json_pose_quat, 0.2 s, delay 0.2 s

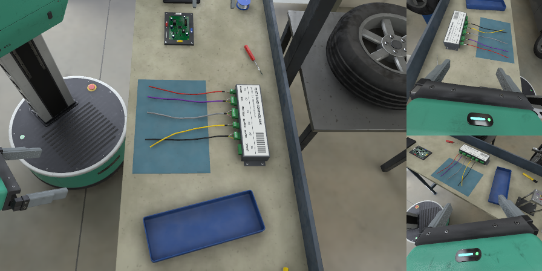R 609 -225 304, 22 74 -64, 97 -13 19, 110. L 449 465 202, 56 -54 -63, -70 -71 -2, 110. Camera 954 -217 937, -26 38 -89, 73 68 8
{"right": {"position": [0.609, -0.225, 0.304], "rotation": [0.210, -0.656, -0.625, -0.368], "gripper": 0.110}, "left": {"position": [0.449, 0.465, 0.202], "rotation": [0.156, 0.833, -0.348, 0.401], "gripper": 0.110}}

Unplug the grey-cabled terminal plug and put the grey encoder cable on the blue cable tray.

{"right": {"position": [0.611, -0.178, 0.283], "rotation": [0.206, -0.677, -0.599, -0.375]}}
